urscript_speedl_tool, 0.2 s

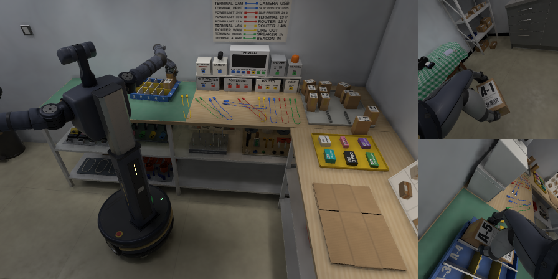R -336 958 2068, -13 99 2, 97 13 -21, 48, tips 15 15 124, 24 79 125, 7 78 125, -10 43 56, -22 41 51. L -1295 867 1286, -19 97 18, 69 0 73, 74, tips 15 -2 124, 23 -91 125, 6 -91 125, -10 -42 56, -22 -42 51. Base. Camera 1091, -2 62 78, 100 3 0

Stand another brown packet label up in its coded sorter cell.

speedl(in_tool([-0.004, 0.001, 0.025, 0.00, 0.00, 0.00]), a=5) # right
rq_move(166) # right
set_thumb([0.000, 0.000, 0.000]) # right
set_index([0.000, 0.000, 0.000]) # right
set_middle([0.000, 0.000, 0.000]) # right
set_ring([0.000, 0.000, 0.000]) # right
set_little([0.000, 0.000, 0.000]) # right
speedl(in_tool([0.000, 0.000, 0.000, 0.00, 0.00, 0.00]), a=5) # left
rq_move(99) # left
set_thumb([0.000, 0.000, 0.000]) # left
set_index([0.000, 0.000, 0.000]) # left
set_middle([0.000, 0.000, 0.000]) # left
set_ring([0.000, 0.000, 0.000]) # left
set_little([0.000, 0.000, 0.000]) # left
set_base([0.000, 0.000, 0.00])
